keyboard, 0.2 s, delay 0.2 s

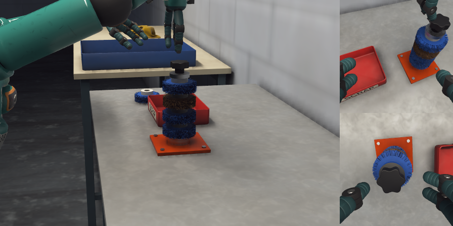R 15 191 1238, 0 100 -1, -16 1 99, 68, tips 0 -43 146, 12 42 146, -12 42 146. L -99 203 1364, 74 65 -19, -24 0 -97, 104, tips 0 61 145, 12 -60 147, -12 -60 147. Base. Camera 464, 0 29 96, 100 0 0

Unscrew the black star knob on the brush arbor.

R> d6 f16 s5 x7 thumb 0 -2 0 index 0 2 0 middle 0 2 0
